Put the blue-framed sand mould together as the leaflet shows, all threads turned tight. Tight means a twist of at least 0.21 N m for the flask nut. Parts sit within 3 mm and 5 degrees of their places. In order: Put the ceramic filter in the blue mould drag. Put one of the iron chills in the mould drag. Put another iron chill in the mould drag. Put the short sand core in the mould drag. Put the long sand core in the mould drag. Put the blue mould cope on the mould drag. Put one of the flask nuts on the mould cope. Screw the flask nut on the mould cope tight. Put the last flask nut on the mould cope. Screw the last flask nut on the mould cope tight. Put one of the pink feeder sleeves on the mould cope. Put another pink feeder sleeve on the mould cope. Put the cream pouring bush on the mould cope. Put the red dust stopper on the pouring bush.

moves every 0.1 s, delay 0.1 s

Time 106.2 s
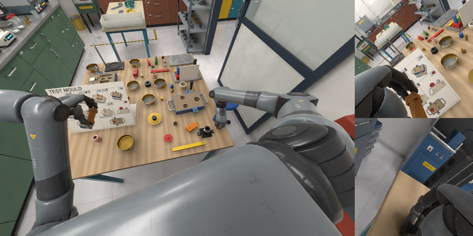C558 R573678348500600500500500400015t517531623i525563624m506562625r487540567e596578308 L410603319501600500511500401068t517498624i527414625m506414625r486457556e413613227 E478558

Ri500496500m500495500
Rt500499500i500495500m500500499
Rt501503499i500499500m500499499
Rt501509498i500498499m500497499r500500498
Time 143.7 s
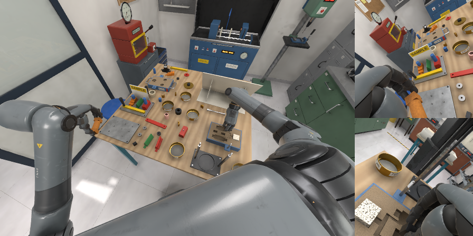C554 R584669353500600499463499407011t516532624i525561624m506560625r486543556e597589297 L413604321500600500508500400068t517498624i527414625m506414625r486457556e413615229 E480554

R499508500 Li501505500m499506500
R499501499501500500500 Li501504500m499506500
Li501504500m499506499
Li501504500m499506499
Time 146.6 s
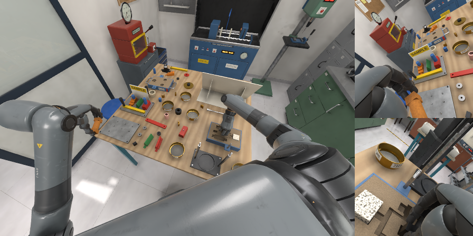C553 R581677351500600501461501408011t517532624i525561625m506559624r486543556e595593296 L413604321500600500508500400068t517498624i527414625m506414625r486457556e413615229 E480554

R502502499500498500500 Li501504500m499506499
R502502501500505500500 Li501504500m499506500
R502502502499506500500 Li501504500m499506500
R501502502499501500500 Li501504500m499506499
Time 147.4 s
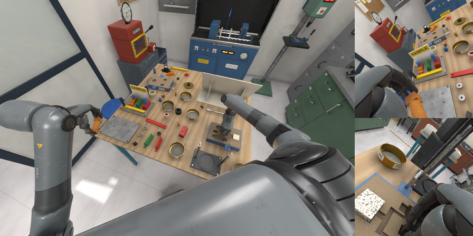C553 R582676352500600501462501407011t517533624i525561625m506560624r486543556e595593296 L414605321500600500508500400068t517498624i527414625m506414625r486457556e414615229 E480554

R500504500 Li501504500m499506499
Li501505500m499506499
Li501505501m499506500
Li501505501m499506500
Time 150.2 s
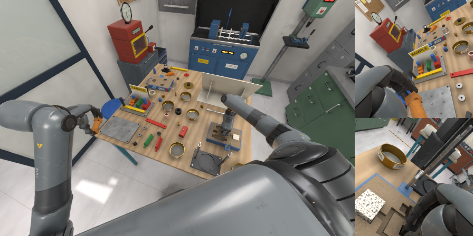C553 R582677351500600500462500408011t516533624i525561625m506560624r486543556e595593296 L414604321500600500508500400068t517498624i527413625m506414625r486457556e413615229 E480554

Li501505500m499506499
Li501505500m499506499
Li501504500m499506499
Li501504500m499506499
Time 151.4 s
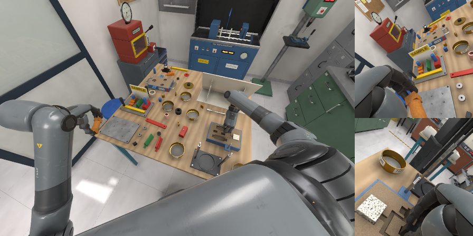C554 R585670353500600500462500408011t516533624i525561625m506560625r486543556e597590297 L413604321500600500508500400068t517498624i527413625m506414625r486457556e413615229 E480554

Li501505500m499506499
R498503499 Li501504500m499506499
R495508497500499500500 Li501504500m499506499
R494511496 Li501504500m499506499
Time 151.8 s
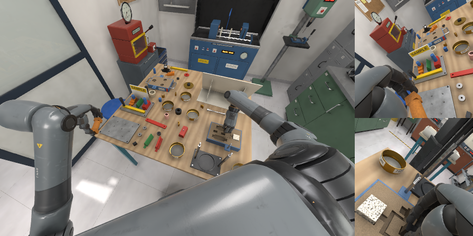C554 R584671353500600500462500408011t516533624i525561625m506560625r486543556e596591296 L413604321500600500508500400068t517498624i527414625m506414625r486457556e413615229 E480554

R495509497 Li501505500m499506499
R496507498 Li501505500m499506499
R497505498 Li501504500m499506499
R497504498 Li501504501m499506500
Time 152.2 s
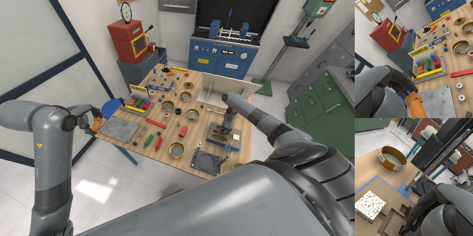C554 R582675352500600500463500407011t516533624i525561625m506560625r486543556e595592296 L413605321500600500508500400068t517498624i527414625m506414624r486457556e413615229 E480554

R498504498 Li501504500m499506500
R499503499 Li501505500m499506500
R500503500 Li501505500m499506500
Li501505500m499506499
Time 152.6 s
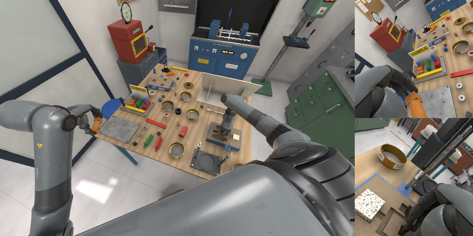C553 R582677351500600500463500407011t516533624i525561625m506560625r486543556e595593296 L414605321500600500508500400068t517498624i527414625m506414625r486457556e414615229 E480554

R500503500 Li501504500m499506499
Li501505500m499506499
Li501505500m499506499
Li501505500m499506499
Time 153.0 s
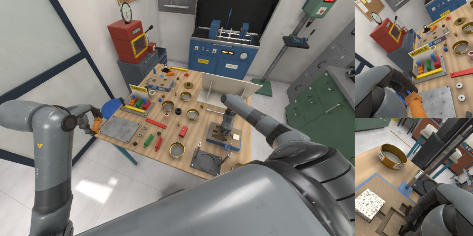C553 R582677352500600501463500407011t516533624i525561625m506560625r486543556e595593297 L414605321500600500508500400068t517498624i527414625m506414625r486457556e414615229 E480554

R501503501 Li501504500m499506499
R502502502 Li501504500m499506499
R501502502500499500500 Li501504500m499506499
R500502502500497500500 Li501505500m499506499
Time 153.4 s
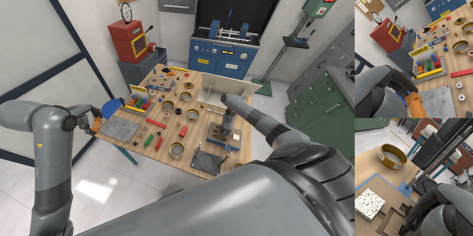C553 R582677352500600500463500407011t516533624i525562625m506560625r486543556e595593297 L414605321500600500508500400068t517498624i527413625m506414625r486457556e414615230 E480554

R499502501500499500500 Li501505500m499506499
R499502500500505500500 Li501504500m499506500
R499502499500506500500 Li501504500m499506500
R500502498500500500500 Li501504500m499506499
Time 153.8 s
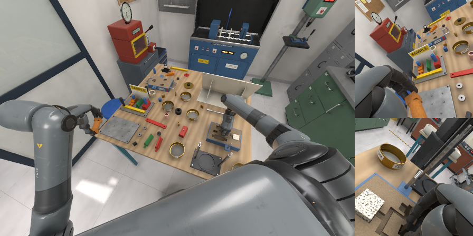C553 R581677352500600501460500408011t516533624i525562625m506560625r486543556e595593296 L413604321500600500508500400068t517498624i527413625m506414625r486457556e413615229 E480554

R501502498500496500500 Li501505500m499506499
R502502499499495500500 Li501505500m499506499
R502501500499498500500 Li501505500m499506499
R502501501500505500500 Li501504500m499506499
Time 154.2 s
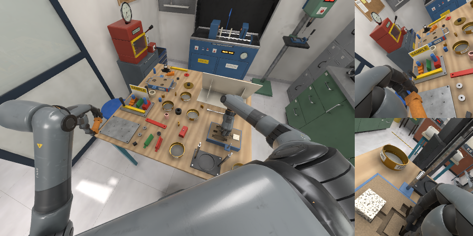C554 R582677351500600500465500406011t516533624i525562625m506560624r486543556e595593296 L414605321500600500508500400068t517498624i527414625m506414625r486457556e414615229 E480554

R501501502500506500500 Li501504500m499506499
R500500502500501500500t502511496 Li501504500m499506499
R500500502500497500500 Li501505500m499506499
R499501501 Li501505500m499506499
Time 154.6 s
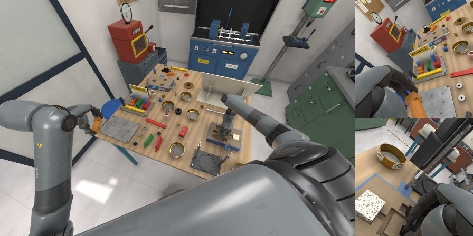C553 R582677352500600500461500408011t516533624i525562625m506560625r486543556e594593297 L414604321500600500508500400068t517498624i527413625m506414625r486457556e413615230 E480554

Li501504501m499506500
R500501501 Li501504500m499506500
R500502501 Li501505500m499506500
Li501505500m499506500
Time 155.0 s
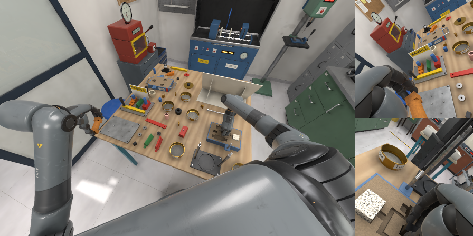C553 R582677351499600500463500407011t517533623i525561625m506560624r486543556e594593297 L414604321500600500508500400068t517498624i527413625m506414625r486457556e413615229 E480554

Li501505500m499506499
Li501504500m499506499
Li501505500m499506499
R500503501 Li501505500m499506499
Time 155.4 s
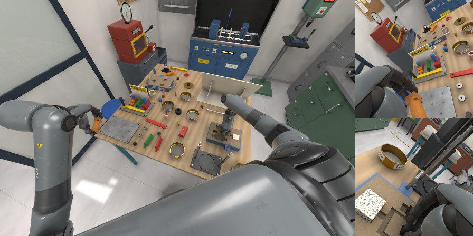C553 R582677351499600500463500407011t517533623i525562625m506560624r486543556e594593297 L414604321500600500508500400068t517498624i527413625m506414625r486457556e413615229 E480554

R500506501 Li501505500m499506499
R499507501t501506499i500497500m500496499 Li501504500m499506499
Rt499500500i500499500m500499500 Li501504500m499506499
Rt499499500i500501500m500501500 Li501504500m499506499
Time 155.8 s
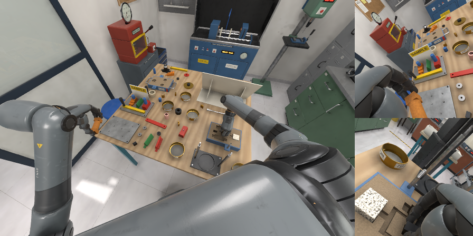C553 R582679351500600500463500407012t518532624i525562625m506560625r486543556e593594297 L413604321500600500508500400068t517498624i527413625m506414625r486457556e413615230 E480554

Rt499499500i500502500m500502500 Li501505500m499506499
Rt500498500i500503500m500502500 Li501505500m499506499
Rt500497500i500503500m500502500 Li501504500m499506500
Ri500504500m500502500 Li501504500m499506500
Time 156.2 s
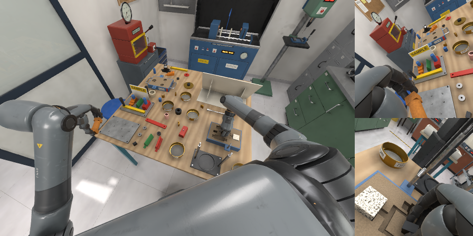C554 R582679351500600500463500407016t517530624i525564625m506563625r486543556e593594297 L414605321500600500508500400068t517498624i527414625m506414625r486457556e413615229 E480554

Li501504500m499506499
Ri500503500 Li501505500m499506499
Li501505500m499506499
Ri500502500 Li501505500m499506499
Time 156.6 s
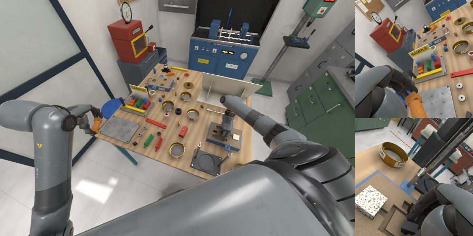C554 R582679351500600500463500407021t517528624i525567625m506564625r486543556e593594297 L414604321500600500508500400068t517498624i527414625m506414625r486457556e413615229 E480554

Li501504500m499506499
Ri500499500m500501500r500499502 Li501504500m499506499
Li501504500m499506499
Li501505500m499506499
R501500499502500503500t500499500i500501500m500501500 Li501505500m499506499
R503499499504500510500i500501500 Li501504500m499506499
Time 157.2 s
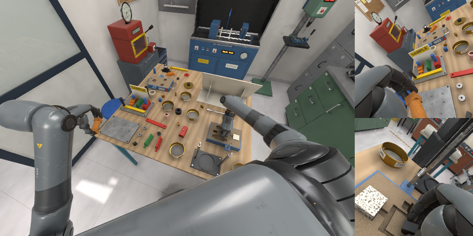C554 R582679351500600500463500407021t517528624i525567625m506565625r487542558e593594297 L414605321500600500508500400068t517498624i527413625m506414624r486457556e413615229 E480554

R505498499506499515500i500501500 Li501504500m499506500
R505499498507499516500i500499500r500499504 Li501504500m499506500
R505499498507500516500i500499500r500499505 Li501505501m499506500
R505499499506500516500m500501500r500499505 Li501505500m499506499
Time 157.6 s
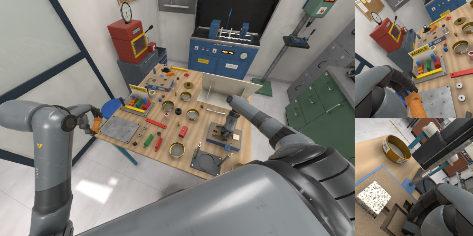C554 R582679351478597509463500407022t517527624i525567625m506566625r487541560e598593292 L413604321500600500508500400068t517498624i527413625m506414625r486457556e413615229 E480554

R504500499506499516500r500499504 Li501505500m499506499
R503500499507499516500 Li501505500m499506500
R503501499505500512500 Li501504500m499506499
R502501499503500506500 Li501504500m499506499
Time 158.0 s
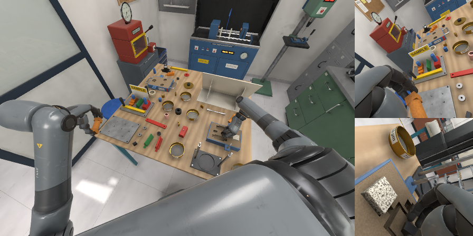C554 R584678351456588517464500407022t517528624i525567625m506567625r487540565e598594290 L414605321500600500508500400068t517498624i527413625m506414625r486457556e414615229 E480554

Li501505500m499506499
Li501505500m499506499
Li501504500m499506499
Li501504500m499506499
R501501500 Li501504500m499506500
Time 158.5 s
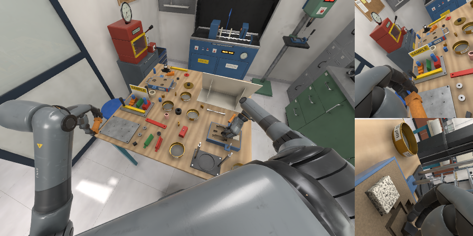C554 R584678351453586518464500407022t517528624i525566625m506567625r487540565e599594290 L414605321500600500508500400068t517498624i527413625m506414625r486457556e414615229 E480554

Rt500505500i500495500m500494500r500500501 Li501505500m499506500
Li501505500m499506499
Rt500505500i499494500m500494500 Li501505500m499506499
Rt500504500i499494500m500494500 Li502504500m499506499
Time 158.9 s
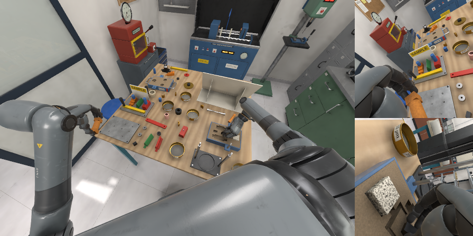C553 R584678351453586518464500407014t517531624i525563625m506562625r487540566e599594290 L414605321500600500508500400068t517498624i527414625m506414625r486457556e414615229 E480554

Rt500499500i499494500m500499500 Li502504500m499506499
Rt500503499i500497499m500498499 Li502504500m499506499
Rt501509497i500496498m500496497r500500498 Li501505500m499506499
Rt502515496i500495498m500493497r500500497 Li501505500m499506499
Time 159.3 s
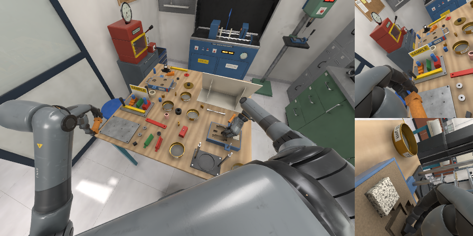C553 R584678351453586518464500407013t516531624i525560625m506561625r487540566e599594290 L414605321500600500508500400068t517498624i527413625m506414625r486457556e414615229 E480554

R499500501498500496500t502514496i500494498 Li502504500m499506499
R498497501496500490500i499493498r500500497 Li502504500m499506499
R496495502494500485500t501511497i500494498r500500497e504493503 Li502504500m499506499
R495495502494500484500t501509497i500495498m500495498 Li502505501m499506500
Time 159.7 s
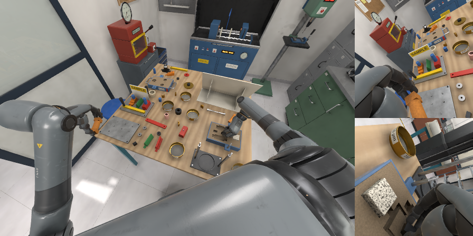C554 R583677351465593513464500407011t517533623i525561625m506560625r487540562e599592290 L413604321500600500508500400068t517498624i527413625m506414624r486457556e413615229 E480554

R494495502494500484500r500500497 Li502505501m499506500
R495496501494500484500 Li502505500m499506500
R494496502493500484500r500501497 Li502505499m499506499
R494496502493500484500 Li502504499m499506499
